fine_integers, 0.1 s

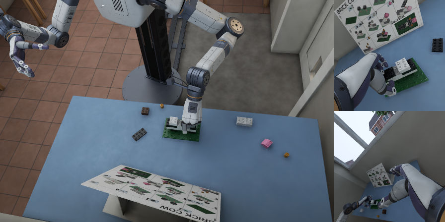R 538 -48 341, -19 96 -19, 98 19 -3, 96, tips 15 -12 123, 21 106 124, 4 106 125, -13 107 122, -28 104 102. L 418 502 59, 7 -13 -99, -93 -36 -1, 28, tips 15 -16 109, 16 -75 109, 6 -44 64, -10 -42 57, -22 -41 51. Base. Camera 838 742 1002, -40 -31 -86, -48 87 -9
53835,-4779,34110,-12117,-14275,-9594,9600,1493,-1203,12306,2112,10564,12424,394,10633,12532,-1255,10668,12163,-2815,10436,10223,41772,50161,5948,25285,-17340,1951,2848,1480,-1607,10866,1614,-7471,10857,640,-4439,6416,-995,-4160,5714,-2187,-4102,5132,0,0,0

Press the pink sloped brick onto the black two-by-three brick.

53847,-4770,34088,-12119,-14274,-9593,9600,1492,-1200,12307,2113,10562,12425,393,10631,12533,-1256,10666,12164,-2815,10434,10224,41775,50164,6563,25290,-17342,1964,4021,1435,-897,11699,1539,-8496,11732,640,-4412,6997,-996,-4050,6216,-2083,-3948,5589,-8,-3,1
